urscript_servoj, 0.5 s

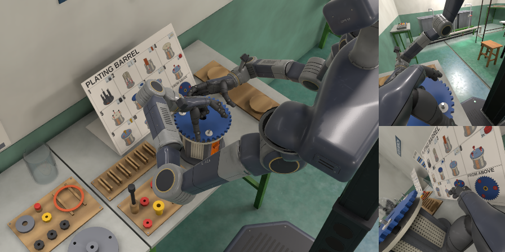R joints 32 34 -44 27 114 -83 -39, 487 -105 83, -39 91 -15, 92 39 0, 96, tips 15 -36 107, 21 130 107, 4 130 109, -13 127 107, -30 122 87. L joints 32 54 -74 71 106 -96 -51, 375 55 200, -56 -3 -83, 13 98 -13, 96, tips 15 12 123, 23 -106 124, 6 -106 125, -10 -40 66, -22 -39 60. Torso joints 718. Base. Camera -102 819 1331, 37 -50 -78, -79 -61 2
servoj([0.5618, 0.5905, -0.7650, 0.4740, 1.9955, -1.4402, -0.6740]) # right
rq_move(0) # right
set_thumb([0.015, -0.036, 0.107]) # right
set_index([0.021, 0.130, 0.107]) # right
set_middle([0.004, 0.130, 0.109]) # right
set_ring([-0.013, 0.127, 0.107]) # right
set_little([-0.030, 0.122, 0.087]) # right
servoj([0.5545, 0.9492, -1.2986, 1.2477, 1.8427, -1.6672, -0.8824]) # left
rq_move(0) # left
set_thumb([0.015, 0.012, 0.123]) # left
set_index([0.023, -0.106, 0.124]) # left
set_middle([0.006, -0.106, 0.125]) # left
set_ring([-0.010, -0.040, 0.066]) # left
set_little([-0.022, -0.039, 0.060]) # left
set_torso([0.718])
set_base([0.000, 0.000, 0.0000])

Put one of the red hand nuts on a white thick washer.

servoj([0.5814, 0.4621, -0.7806, 0.6731, 1.9421, -1.3442, -0.6015]) # right
set_thumb([0.015, -0.021, 0.117]) # right
set_index([0.021, 0.105, 0.124]) # right
set_middle([0.004, 0.105, 0.125]) # right
set_ring([-0.013, 0.105, 0.122]) # right
set_little([-0.028, 0.100, 0.104]) # right
servoj([0.8001, 0.9423, -1.3078, 1.3607, 1.7671, -1.6181, -0.8824]) # left
rq_move(108) # left
set_thumb([0.015, -0.013, 0.124]) # left
set_index([0.024, -0.079, 0.126]) # left
set_middle([0.006, -0.082, 0.125]) # left
set_little([-0.021, -0.039, 0.060]) # left
set_base([0.000, 0.000, 0.0001])
